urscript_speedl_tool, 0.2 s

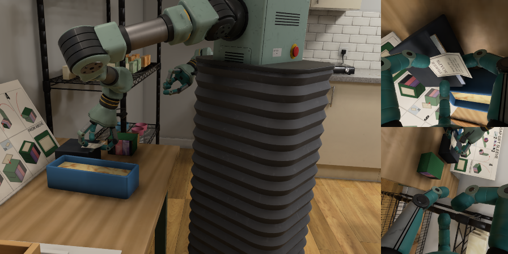R -84 260 1330, -62 52 -59, -74 -63 24, 10, tips 0 0 147, 16 10 108, -17 9 108. L -307 400 1070, -37 93 3, 92 37 -8, 48, tips 0 32 133, 28 -16 132, -28 -16 133. Base. Camera 1258, 1 29 96, 100 -4 0

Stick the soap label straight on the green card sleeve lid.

speedl(in_tool([0.000, 0.000, 0.000, 0.00, 0.00, 0.00]), a=5) # right
rq_move(237) # right
set_thumb([0.000, 0.000, 0.000]) # right
set_index([0.000, 0.000, 0.000]) # right
set_middle([0.000, 0.000, 0.000]) # right
speedl(in_tool([0.001, -0.027, -0.027, 0.00, 0.00, 0.00]), a=5) # left
rq_move(181) # left
set_thumb([0.000, -0.018, 0.002]) # left
set_index([-0.021, 0.010, 0.000]) # left
set_middle([0.017, 0.012, 0.005]) # left
set_base([0.000, 0.000, 0.00])
